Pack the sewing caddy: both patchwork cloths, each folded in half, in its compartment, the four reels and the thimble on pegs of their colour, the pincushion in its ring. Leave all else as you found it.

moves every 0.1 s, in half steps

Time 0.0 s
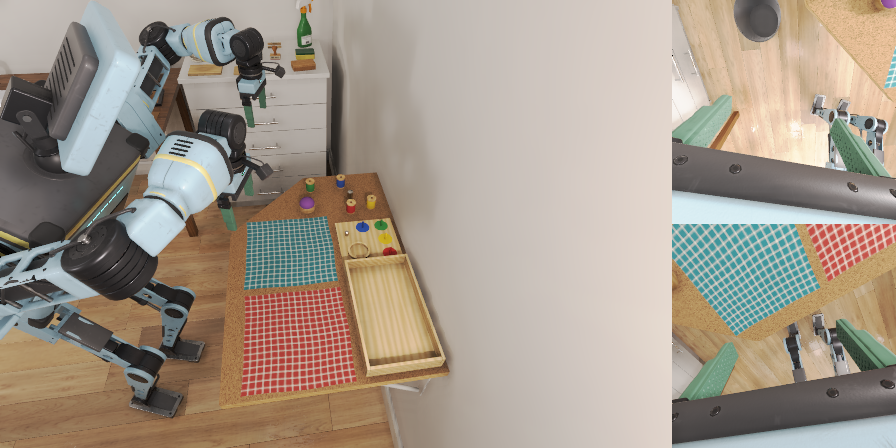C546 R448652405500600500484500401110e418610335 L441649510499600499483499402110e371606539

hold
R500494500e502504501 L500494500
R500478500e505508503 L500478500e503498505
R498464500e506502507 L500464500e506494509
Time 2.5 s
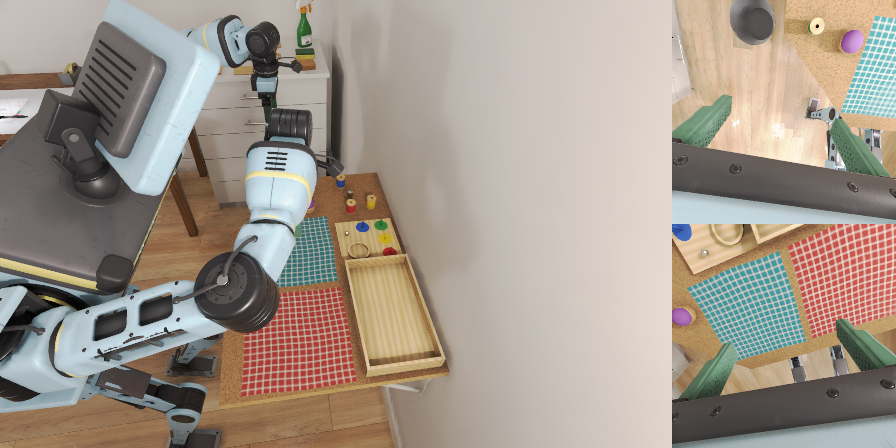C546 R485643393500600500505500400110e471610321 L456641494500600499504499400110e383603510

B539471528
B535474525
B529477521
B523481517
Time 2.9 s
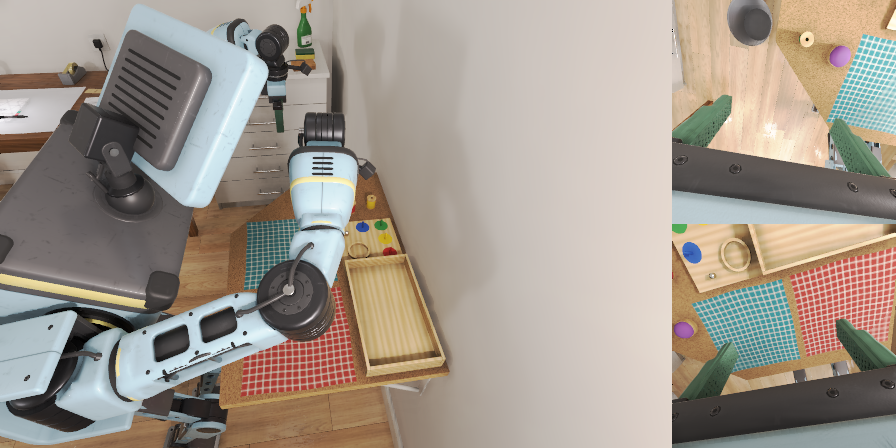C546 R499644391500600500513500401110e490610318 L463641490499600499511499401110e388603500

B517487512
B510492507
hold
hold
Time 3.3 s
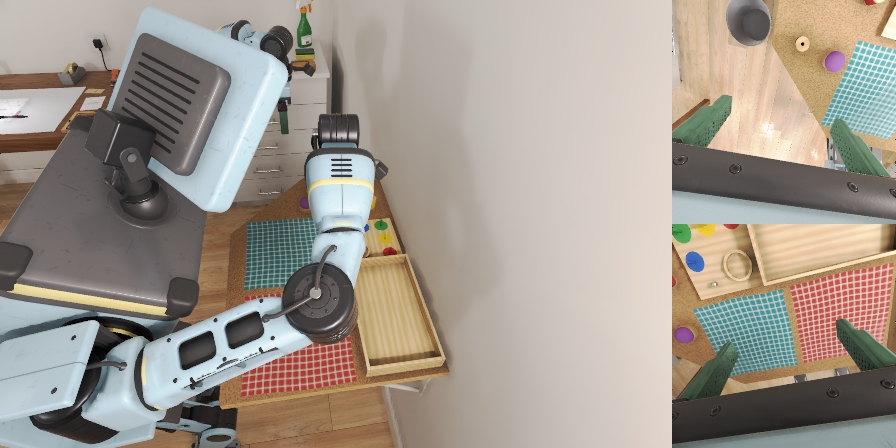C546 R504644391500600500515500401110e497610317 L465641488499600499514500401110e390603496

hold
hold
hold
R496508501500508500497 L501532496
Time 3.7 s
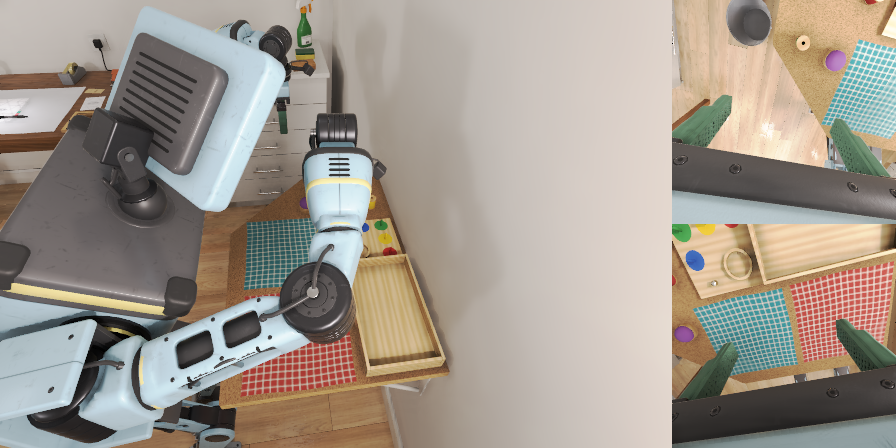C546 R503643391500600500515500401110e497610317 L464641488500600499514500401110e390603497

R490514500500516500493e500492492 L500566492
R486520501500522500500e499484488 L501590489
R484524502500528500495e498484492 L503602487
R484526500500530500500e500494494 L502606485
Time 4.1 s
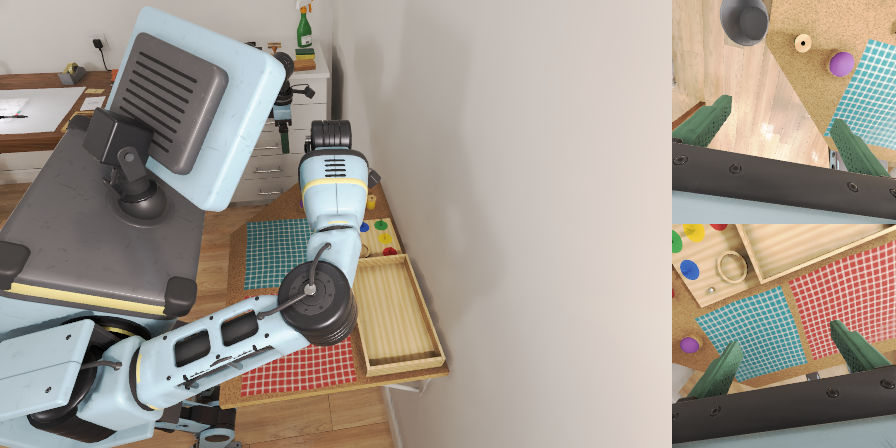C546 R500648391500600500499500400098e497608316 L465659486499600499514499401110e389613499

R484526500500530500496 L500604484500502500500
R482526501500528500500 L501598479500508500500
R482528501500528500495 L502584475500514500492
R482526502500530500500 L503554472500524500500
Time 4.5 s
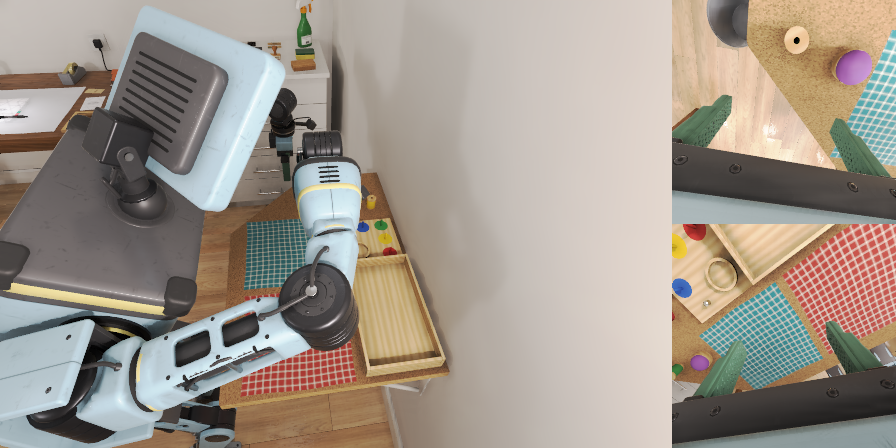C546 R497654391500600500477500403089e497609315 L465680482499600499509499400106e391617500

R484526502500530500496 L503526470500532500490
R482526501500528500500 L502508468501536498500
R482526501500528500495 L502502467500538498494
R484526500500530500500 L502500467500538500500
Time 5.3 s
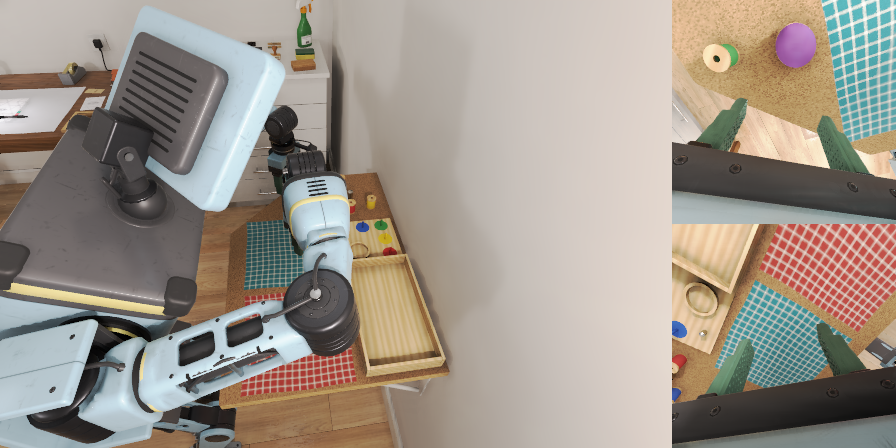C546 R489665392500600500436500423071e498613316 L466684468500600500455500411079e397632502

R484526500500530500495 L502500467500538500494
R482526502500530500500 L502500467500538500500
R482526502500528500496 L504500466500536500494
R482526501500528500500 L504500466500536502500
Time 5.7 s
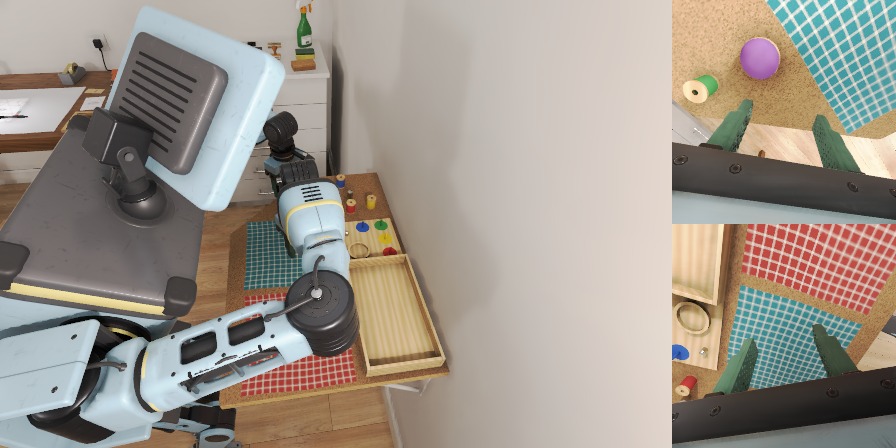C546 R485671392500600500421500439062e498615317 L466684460500600500431500427067e402642501

R484526500500530500495e499504504 L502500467500538502494
R484526500500530500500e498500507 L502500467500538500500
R482526502500528500496 L502500467500536500494e528512495
R482526502500528500500 L504500466500536500500e526500498
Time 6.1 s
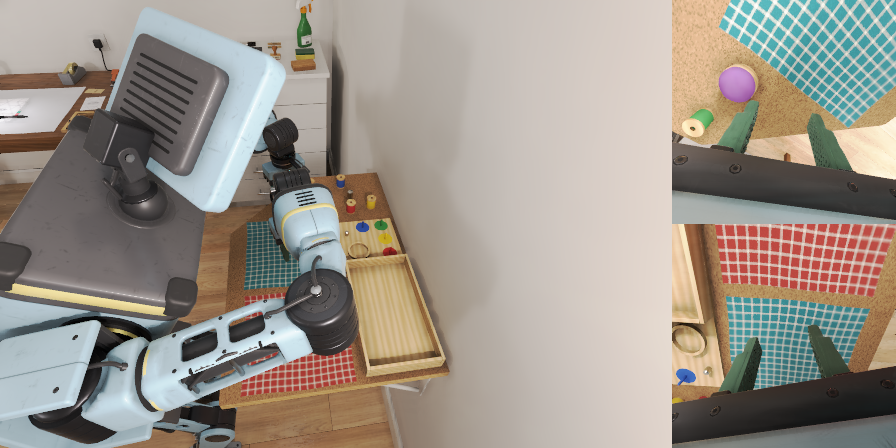C546 R481677392500600500409500459053e498616318 L467684453500600500413500450055e409649499

R482526502500530500495 L504498468500538500494e526500498
R484526500500530500500 L502500467500538500500e528504495
R484524500500526500500 L502500468500536500497e528502495
R488518501500522500500 L504500474500530500500e524502496
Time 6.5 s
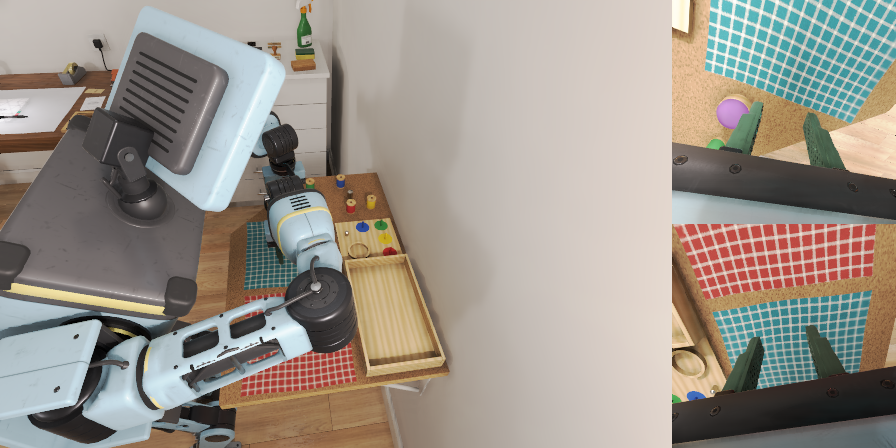C546 R477683393500600500402500480048e497618320 L467684446500600500403500477046e415649498

R490514500500516500500 L501500479500522500500
R494508501 L499500488500512500500
R498502500500502500497
R500500500500500500497
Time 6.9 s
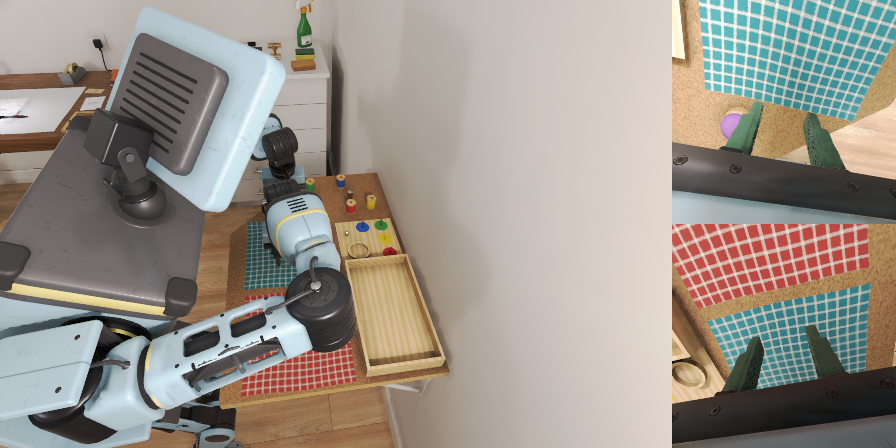C546 R476685393500600500401500487045e497619320 L467684443500600500401500487046e417650497

hold
hold
hold
R500526500 L500526502
R500552500502502500500 L500554506
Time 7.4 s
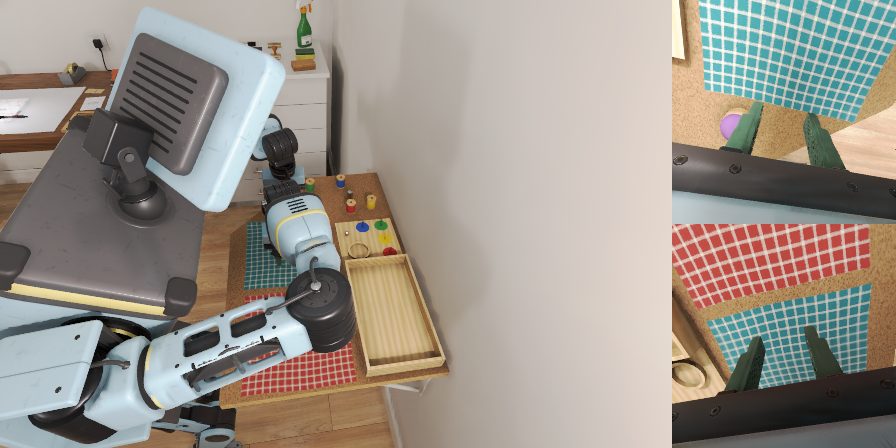C546 R476687393500600500401500487045e497620320 L467686443500600500401500487046e417650497

R500564500 L498568509500502498500
R500564500 L498566507
R500550500500500502500 L497550505
R500534500 L499534502
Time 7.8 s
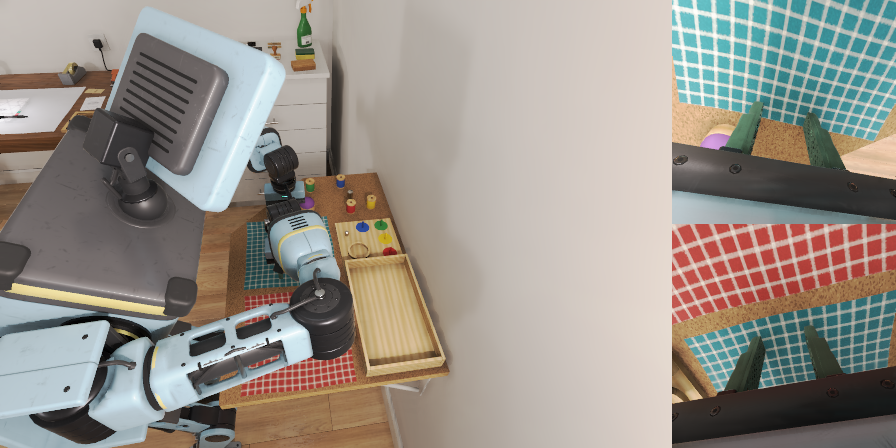C546 R476700393500600500401500488045e498627321 L467699445500600500401500488046e412652498

R500522500 L500522500
R500518500 L500518500
R500510500 L500512500
R500504500
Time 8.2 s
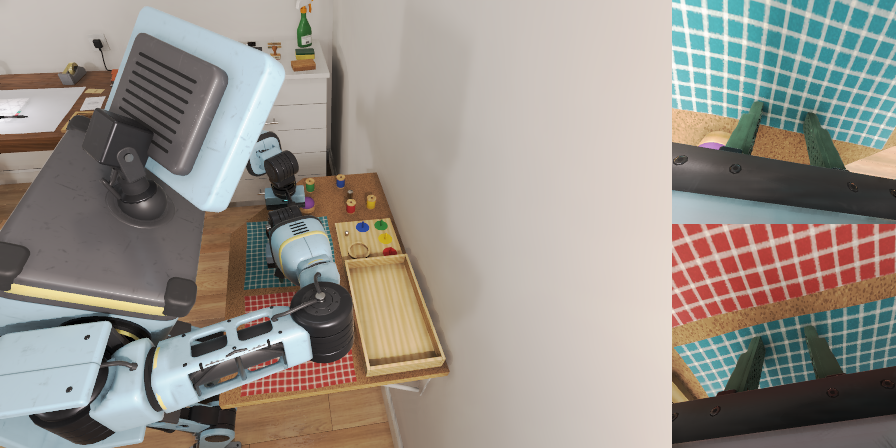C546 R476703393500600501401500488045e498630321 L467703445501600500401501487046e411653498

hold
hold
R500506500500500500490 L500508500500500500490
R500508500500500500490 L500508500500500500479
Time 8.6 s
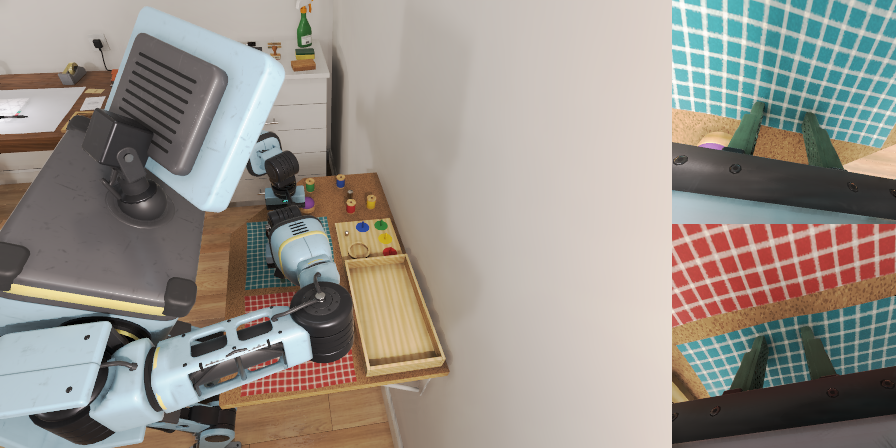C546 R476703393500600501401500488036e498629322 L467703445499600500401499488036e411653497

R500506500500500500490
R502506500500500500490 L504506501501500498490
R502504501500500500490 L504506501501500498490
R502504500500500500490 L504504501500500498490
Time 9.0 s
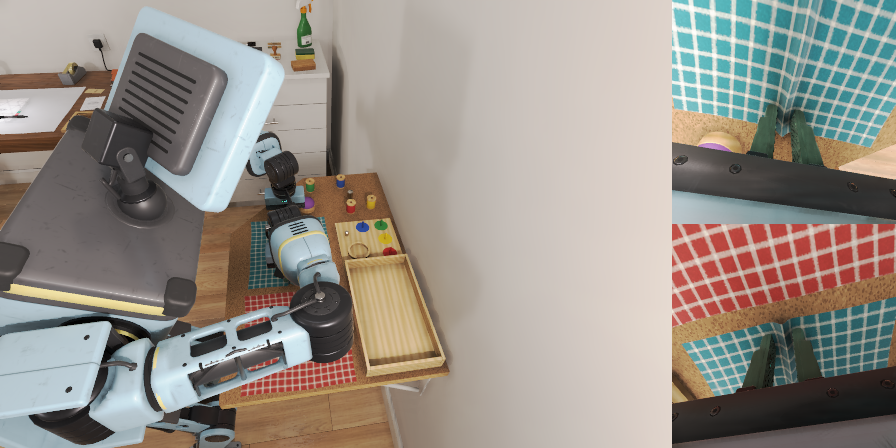C546 R476703393500600501401500488017e498630322 L467703445500600500401500488010e411653497

R502504500500500500490 L502506501500500498492
R502504500500500500492 L502506501500500498495
R502504500500500500494
R502502500 L502504501
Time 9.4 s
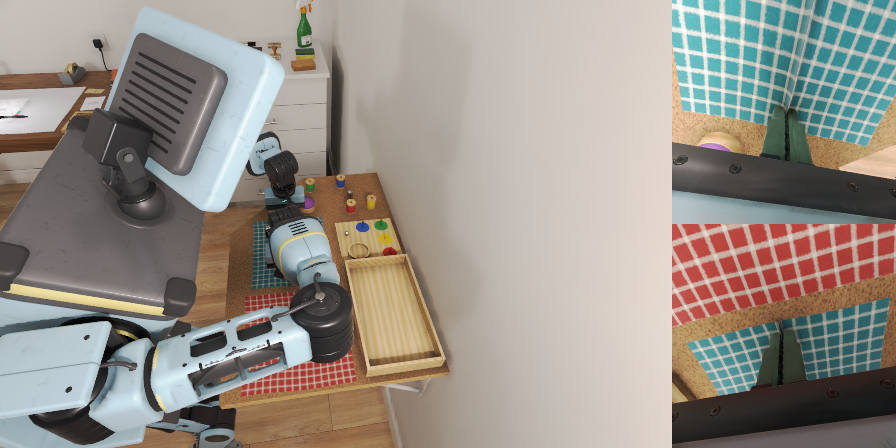C546 R476703393500600501401500488002e498630321 L467703445500600499401500488002e411653498

hold
hold
R504474501 L504474501
R506442500 L509442502
R508418500 L509418502
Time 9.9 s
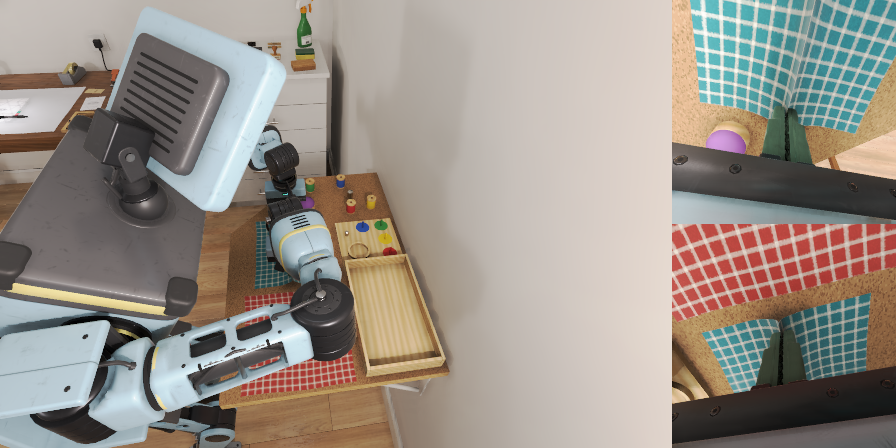C546 R477695393500600501401500488002e498626321 L468694445501600499401501488002e412652498

R508408500 L508408500
R512404497 L512406497e539472498
R521410493 L521410493e549458498
R540422480499500496500 L538420480501498498500e564458492
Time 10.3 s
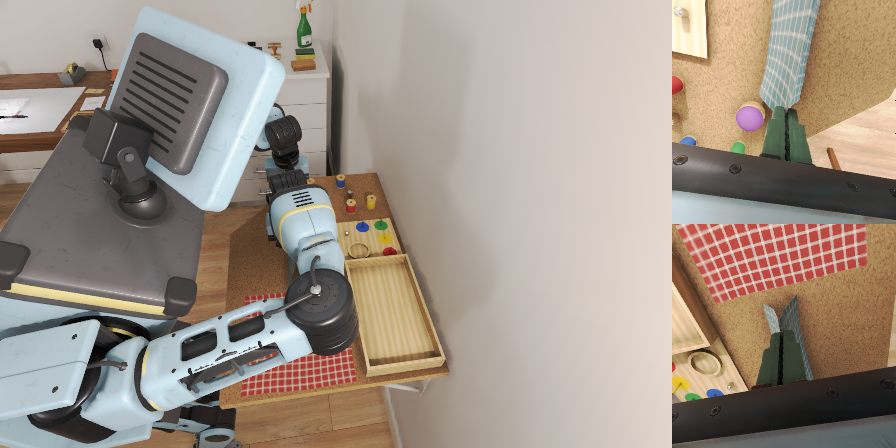C546 R480674392500600501401501488002e498616317 L472674444501600500401501488002e420645498

R558438467500500492500 L558436467502498493500e577462485
R574460457501500487500 L572458457501500489500e582466473
R580478451501498487500 L580476451503500487500e579466470
R584488450501498487500 L584488448502500485500e572462467
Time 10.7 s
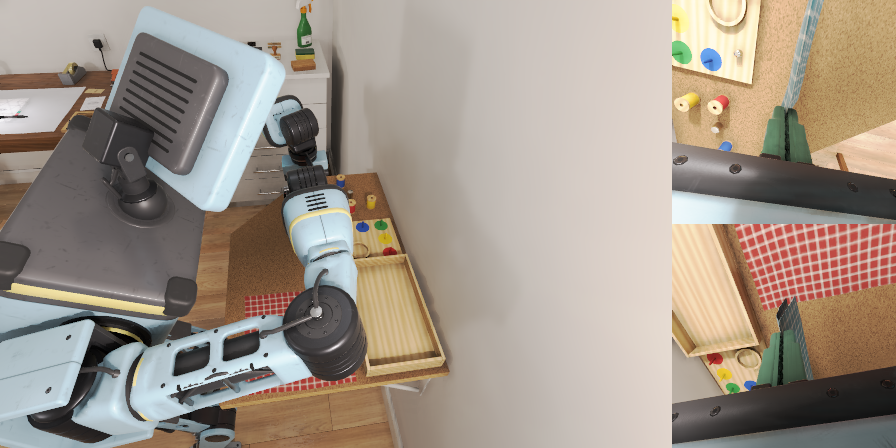C546 R497666382509600502401509487002e499610306 L488666434509600502401509487002e438637492

R584494448501500487500 L583492446502500485500e571476462
R586492448502500485500 L583492446500500485500e569490456
R586492448503500487500 L585492446500498485500
R584492448501500487500 L584492448502498485500
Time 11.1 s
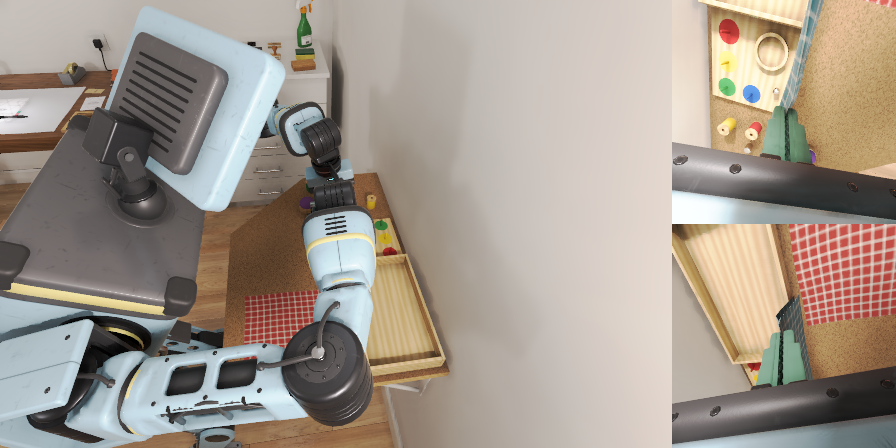C546 R515665370519598503403519487002e500609293 L506664422519598503403519487002e453634483

R584492448501500487500 L584492448502500485500
R584490450502498485500 L583492446500500485500
R586492448502500485500 L583492446501500487500
R584492448501500487500e494498458 L583492446502500485500
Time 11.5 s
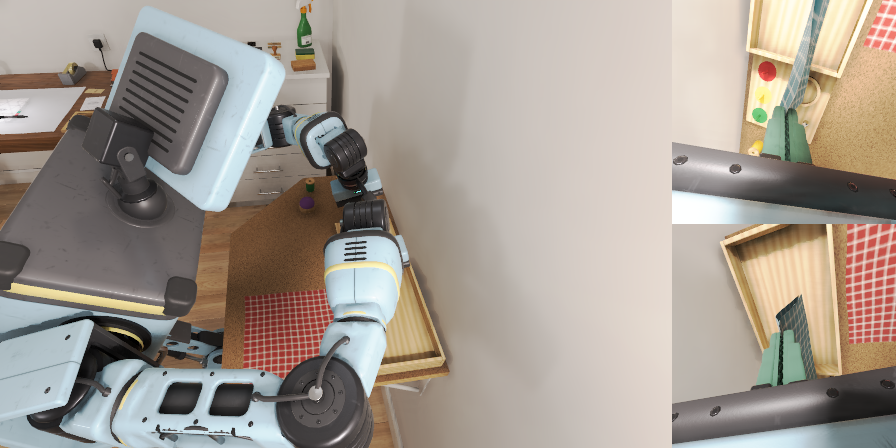C546 R534663358529596505405529487002e500610283 L524662410528596504405528487002e466633470

R584492448501500487500 L584492448502500485500
R584490450503500487500 L584492448500500485500
R580490451503498487500 L582492448500500485500e536486437
R568492458501498489500 L569494456501500487500
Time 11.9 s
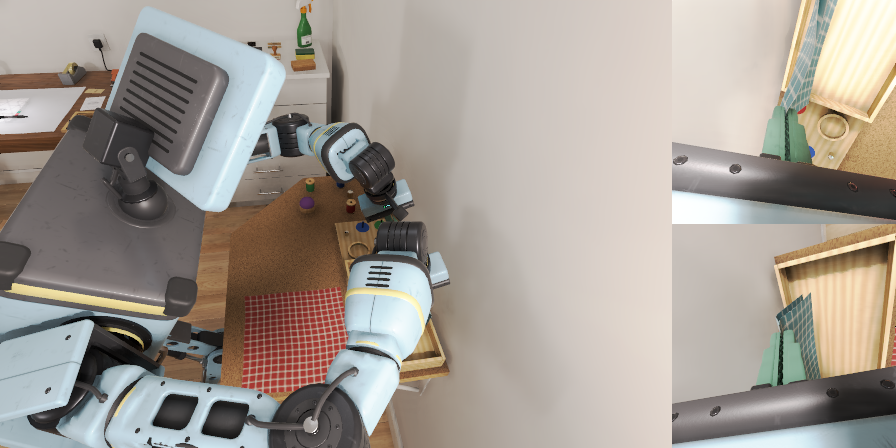C546 R552661347537593506408538486002e498611275 L542660399538593506408538487002e475630456

R552494468502500491500 L552496468501500489500
R529498483 L527500483
L509500496
R500500500500500498500
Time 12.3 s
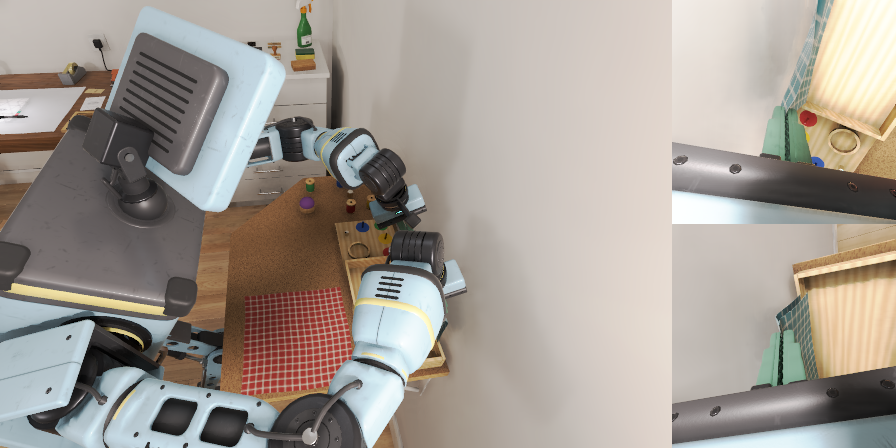C546 R557661344540592507409540487002e498612273 L547660396540591506410541487002e478629450

hold
R500500500
hold
R500512502 L500512500
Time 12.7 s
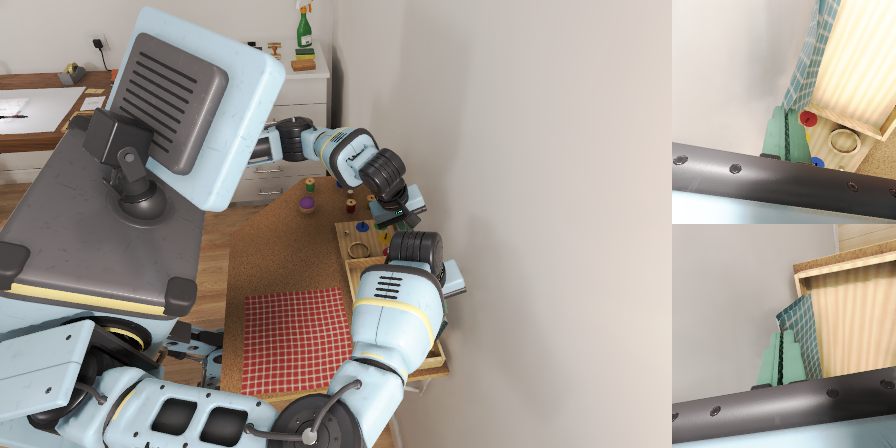C546 R557661344540591507410541487002e498612273 L547660396541591506410541487002e478630450

R500534502 L500534500
R498552500 L498552499
R496558499 L493558498
R483558496499500502500 L483556498499498502500
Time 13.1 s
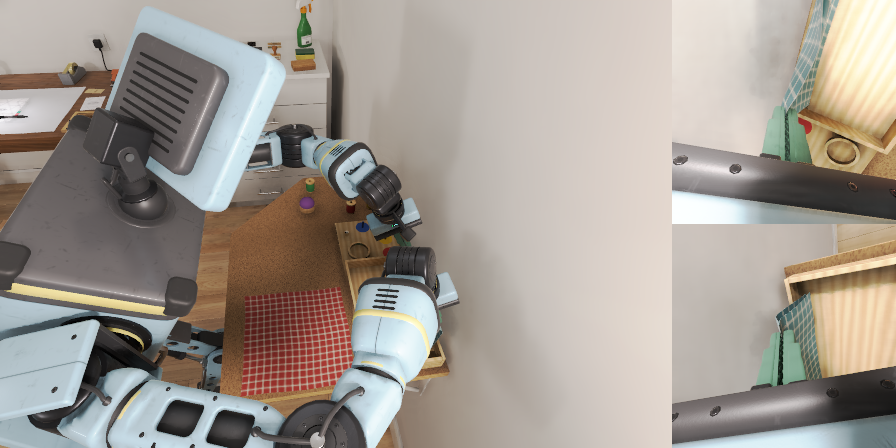C546 R556672344540591506410540487002e499617272 L546671395540591506410541487002e477635451

R467552494499500504500 L470554495500498506500
R457550494500500506500 L459552492500500508500
R455550493498500509500e497510486 L452550491498500507500
R452550491498500509500 L453550493498500507500
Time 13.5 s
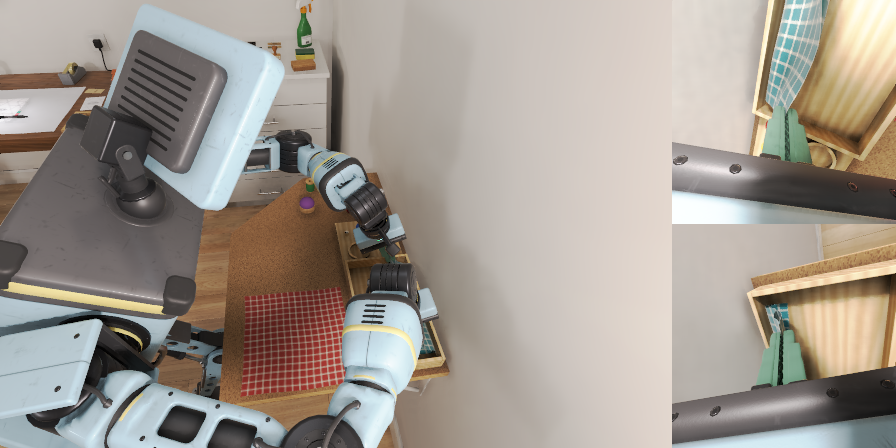C546 R547683342535593505408536486002e498621270 L537682394536593505408536486002e475641453

R453546493500500508500 L453550493498500509500
R451552492498500509500 L451552492500500508500
R455546493498500507500 L453546493500500506500
R459542494500500506500 L459540494498502507500
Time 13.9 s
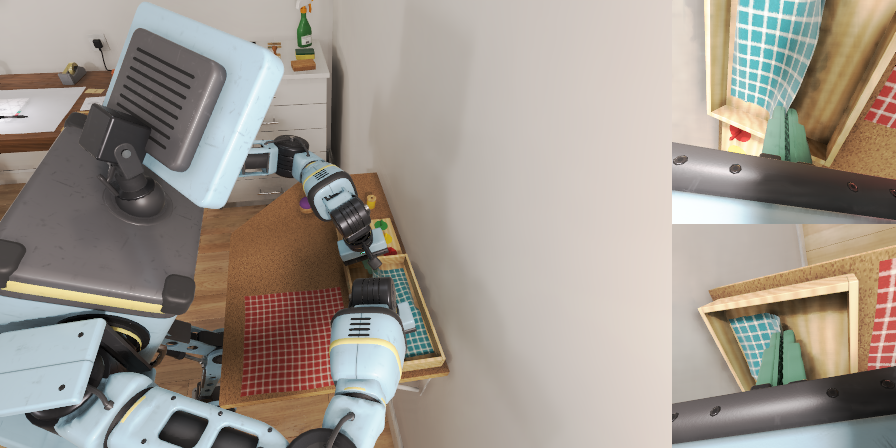C546 R536694341530595504406530486002e498625267 L527693393530595505406531486002e472647456

R470528495 L470530495
R481516497500500502500 L481516497500500502500
hold
hold
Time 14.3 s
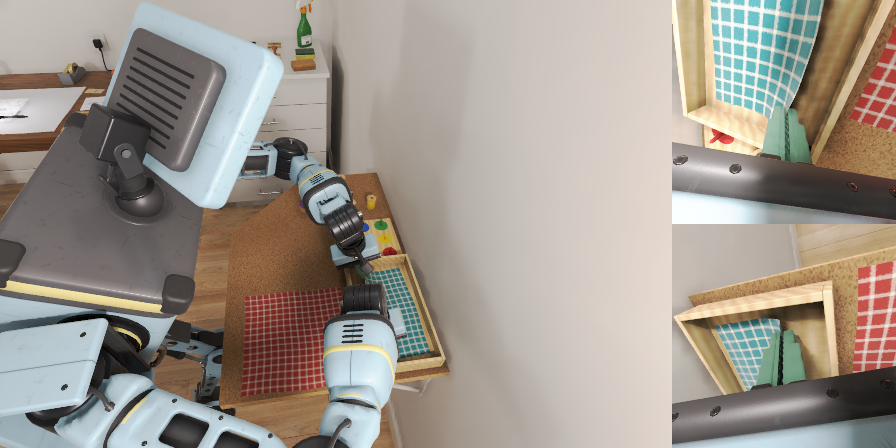C546 R533697340529596505405529486002e497627265 L523696392529596504405529486002e471650457

hold
R500498500500500500518 L500500500500500500518
hold
R500500500
hold
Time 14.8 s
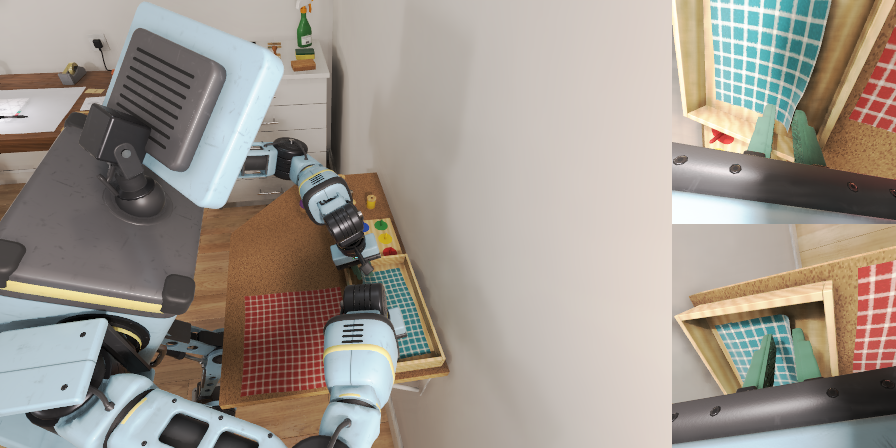C546 R533697340529596505405529486020e497627265 L523696392529596504405529486020e471650457

hold
hold
R496472499 L498472500
R489442499 L491442498500500500503
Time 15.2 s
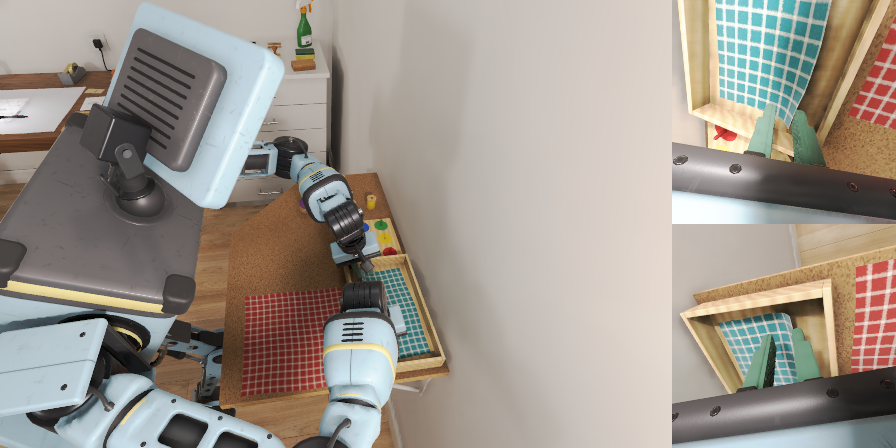C546 R532692340529596505405529486020e497626265 L523692392529596504406530486020e471649457

R471426493499500502503 L471426493499500502500
R451430486498500507509 L451430486498500509509
R426458477497500513500 L426458477497500513500e510476500
R406490472497502519507e486494470 L408490470498500517506e509476502
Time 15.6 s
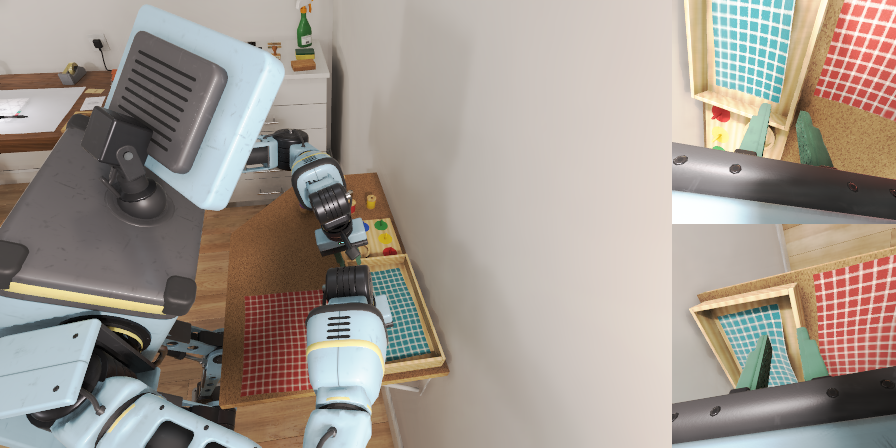C546 R519681337522597504404522486035e495620260 L510681388523597503404523486036e473643458

R398508470495502522500e487498472 L398508470499500521500e506472500
R398510470497500519506e487500474 L400510470497500521507e505480495
R395514469497500521500e487506474 L398514470497500521500e505488495
R400514472497500521504 L400514470497500521503e507488488
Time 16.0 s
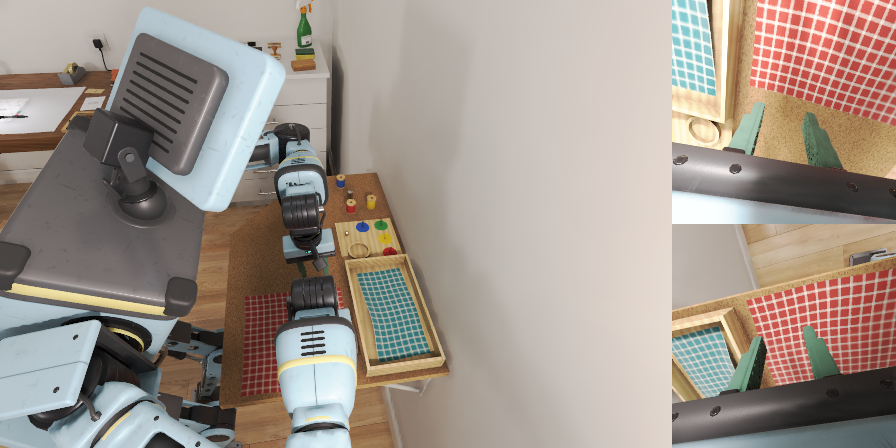C546 R497683330507600502401508486046e492620254 L488682382508600502401508486046e474639457

R418512475496500517500 L417512473496500517500e507496486
R437508481497500513500 L439510480497500513500
R467504492 L467506490
R489502499
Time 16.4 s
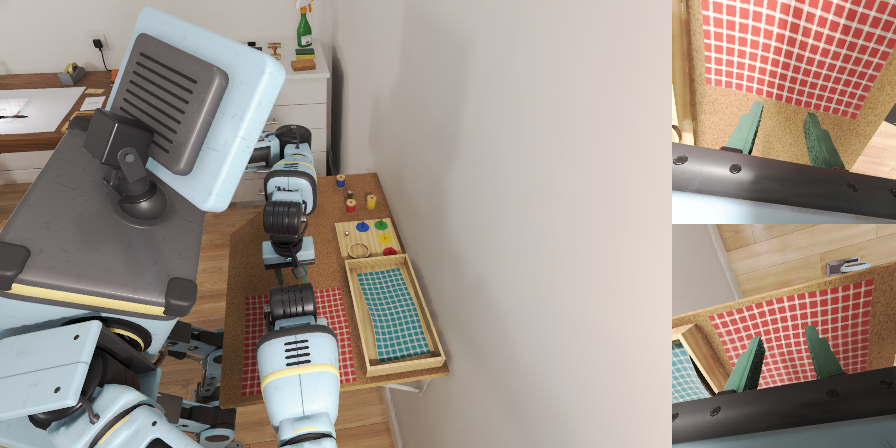C546 R486684327500600500401500486046e491621251 L477684379501600500401501486046e475639455

R498502500
hold
hold
hold
R500526498500502500500 L500526500500502502500
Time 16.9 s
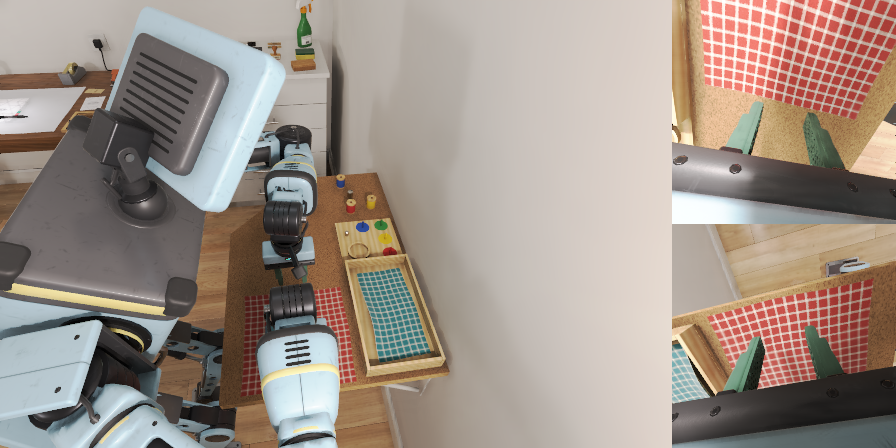C546 R486685328500600500401500486046e491621251 L477684379500600500401500486046e475639455

R497554495 L498554500
R496568493 L498568500498502500500
R497564495500502500500 L500564500
R497550497 L498550500500502500500
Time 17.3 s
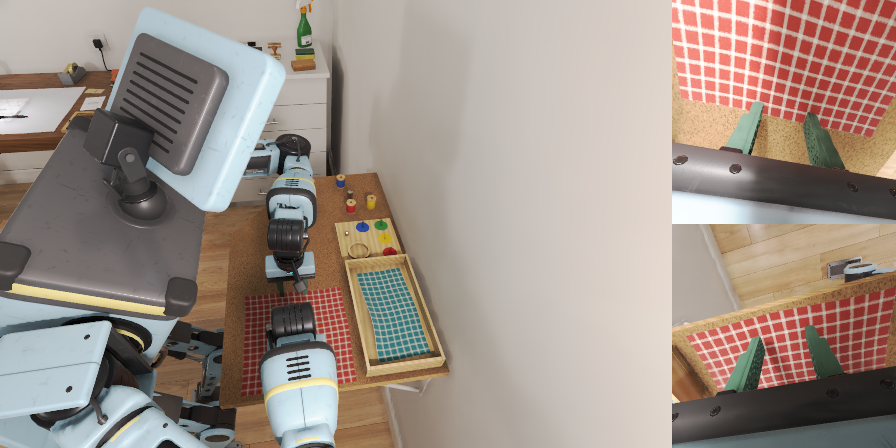C546 R485699326500600500401500488046e491629251 L476699379499600500401499487046e473647455

R497534497e500512502 L500532500
R500524498 L500524498
R500518500 L500518498
R500510500 L500510500
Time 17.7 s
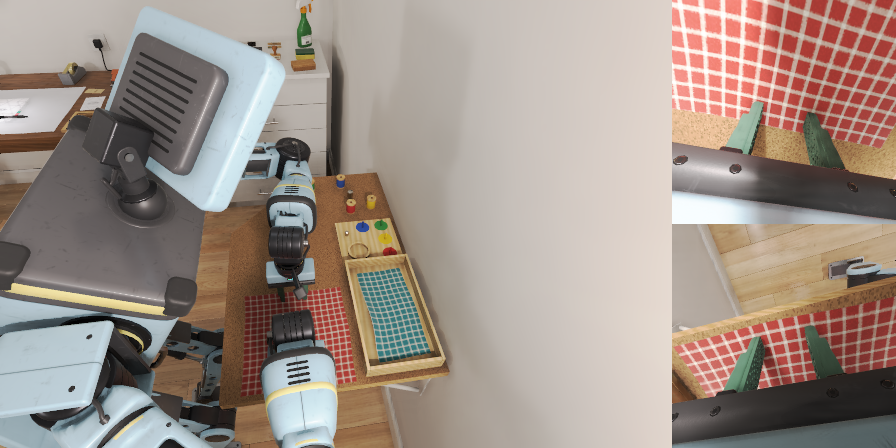C546 R485703326500600500401500488046e491631251 L476703379499600500401499488046e473650455

R500506500
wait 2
R500504500500500500490 L500508500500500500490
R500504500500500500490 L500508500500500500490
R500504500500500500490 L502506501501498498490
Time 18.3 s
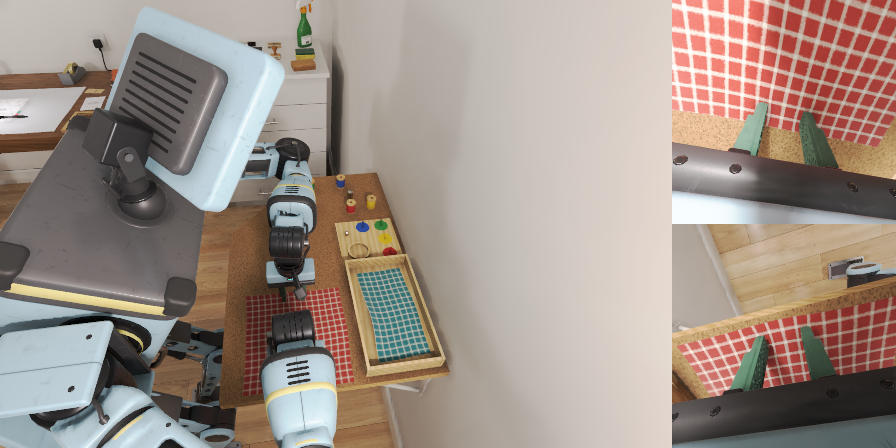C546 R485703326500600500401500488037e491632251 L476703378499600499401499488037e472650455

R502506500500500500490 L502506501501498498490
R502504500500500500490 L502504501500500498490
R502504500500500500490 L504504501500500500490
R502504500500500500490 L504504501502500500490
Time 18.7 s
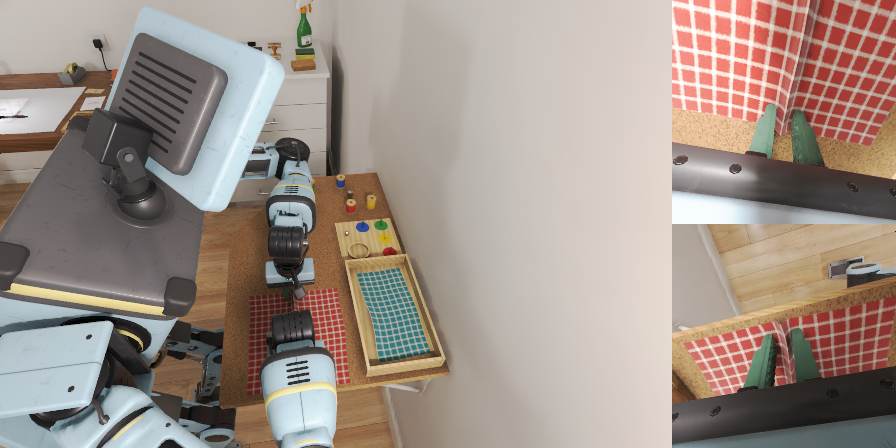C546 R485703326500600500401500488018e491632251 L476703378499600499401499488018e472650455

R502504500500500500491 L502506501501500498491
R502504500500500500492 L502504501500500498493
R500502500
R502502500500500500495 L502502501500500500495
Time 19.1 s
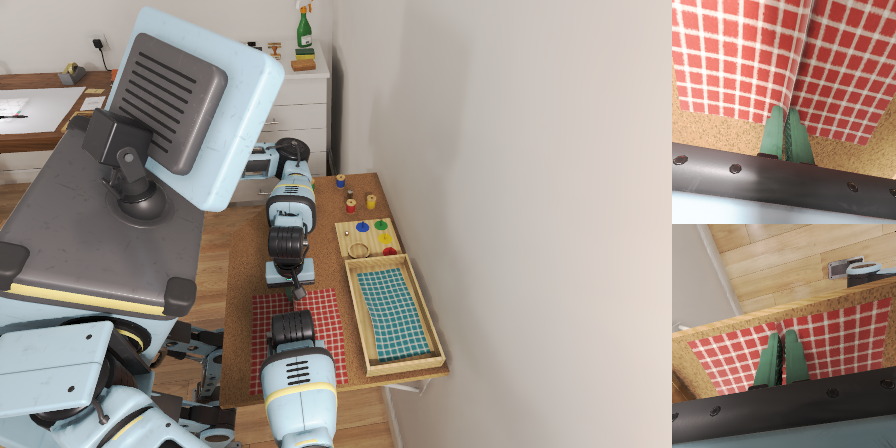C546 R485703326500600500401500488006e491632251 L476703378499600499401499488005e472650455

R502502500
hold
hold
R504470501 L505472503
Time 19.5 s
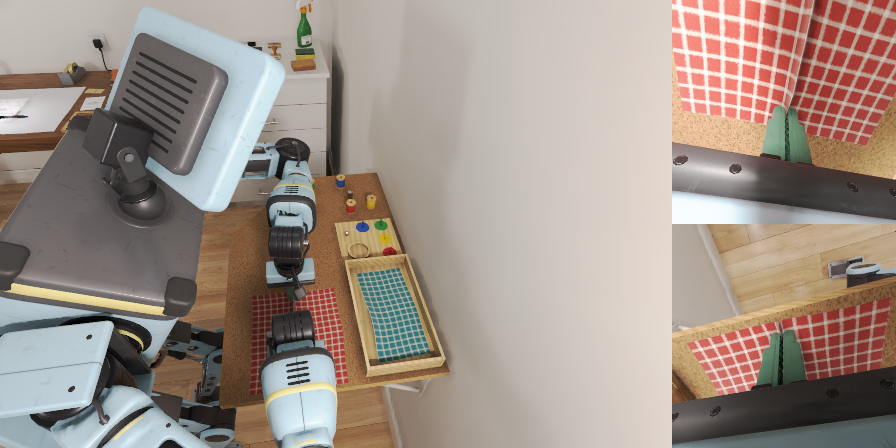C546 R485703326500600500401500487002e491632251 L476702379499600499401499488002e472650455

R506436500 L507438502
R508412500498500500500 L506412500e514444497
R508402500 L508402500
R517398504e494440500 L516398504e508466498
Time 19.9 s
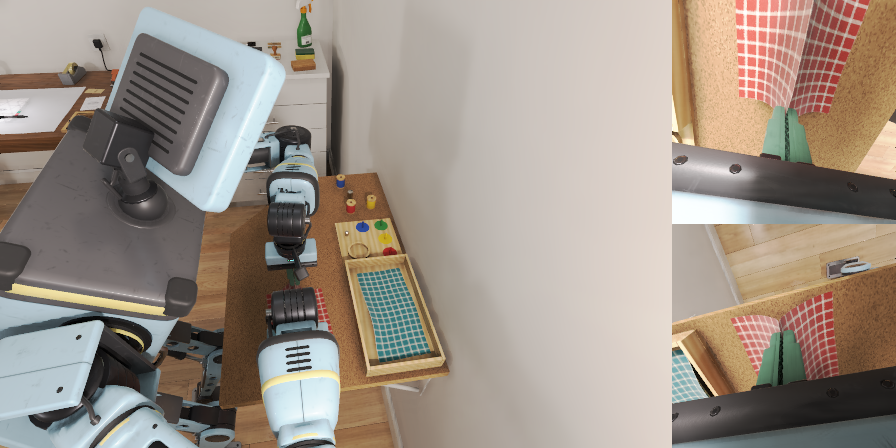C546 R487683326500600500401500488002e490623250 L478683379500600499401500488002e475640455

R529404507e495444505 L527404510e504426501
R549418516e501458514 L548420517502498501500e500406508
R569436522e508472525 L567432522e494432510
R585456528500498500500e515482535 L583452527500498500500
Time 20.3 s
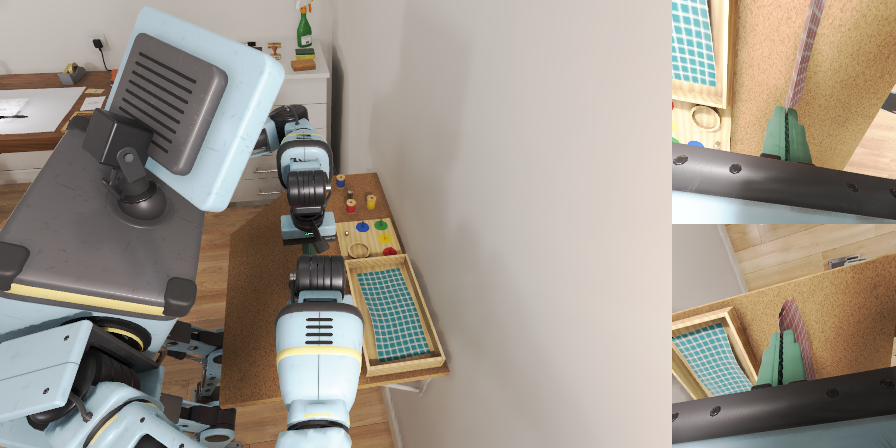C546 R499666330499600500401499487002e490613253 L490666382499600500401499487002e475625456

R593470532 L593468532
R597478533 L595478534
R595480532500498498500 L591480533501498498500
R581484527 L579484528e503480489
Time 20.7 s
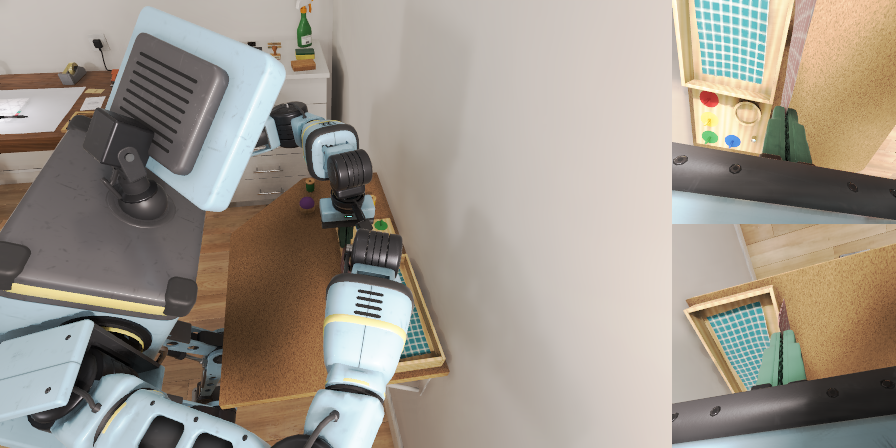C546 R520661337499600500401499486002e495612263 L510661389499600500401499486002e475623456

R563488521 L561488522
R535496510 L534494512e499476496
hold
R500500500 L500498500
